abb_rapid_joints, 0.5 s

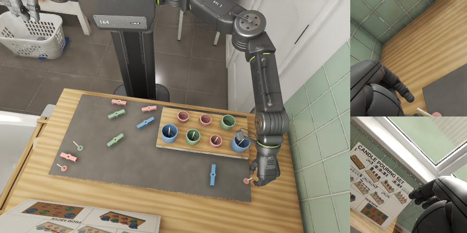R joints 162 5 -126 72 123 -81 62, 492 -25 508, 10 -6 -99, 97 -23 11, 81, tips 13 -10 103, 18 89 104, 3 90 105, -11 90 102, -24 88 86. L joints 94 48 -113 51 100 -36 8, 690 451 76, 7 1 -100, -99 -9 -7, 10, tips 13 -24 104, 13 -55 105, 6 -37 63, -8 -34 56, -18 -33 50. Torso joints 705. Base. Camera 822 157 713, -48 7 -87, 3 100 6
T_ROB_R: MoveAbsJ [161.8,4.9,-125.7,71.7,123.1,-81.0,61.6], vmax, fine, tool0;
T_ROB_R: g_MoveTo 80.6;
T_ROB_R: Set_thumb [12.6,-10.3,103.3];
T_ROB_R: Set_index [17.7,89.0,104.3];
T_ROB_R: Set_middle [3.3,89.5,105.3];
T_ROB_R: Set_ring [-10.5,89.9,102.2];
T_ROB_R: Set_little [-23.7,87.9,85.8];
T_ROB_L: MoveAbsJ [94.1,48.4,-113.4,50.5,99.7,-35.5,8.1], vmax, fine, tool0;
T_ROB_L: g_MoveTo 9.5;
T_ROB_L: Set_thumb [12.8,-23.7,104.2];
T_ROB_L: Set_index [12.5,-54.9,105.1];
T_ROB_L: Set_middle [5.7,-36.7,62.6];
T_ROB_L: Set_ring [-8.2,-33.6,55.5];
T_ROB_L: Set_little [-18.3,-32.9,49.6];
Set_torso [705.1];
Set_base [0.0,0.0,0.0];

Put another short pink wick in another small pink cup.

T_ROB_L: MoveAbsJ [91.9,47.9,-112.8,49.5,99.9,-34.1,7.4], vmax, fine, tool0;
T_ROB_L: g_MoveTo 8.9;
T_ROB_L: Set_thumb [12.9,-24.8,104.2];
T_ROB_L: Set_index [12.3,-54.0,105.1];
T_ROB_L: Set_ring [-8.2,-33.6,55.7];
T_ROB_L: Set_little [-18.2,-32.9,49.7];
Set_base [0.0,0.2,0.0];
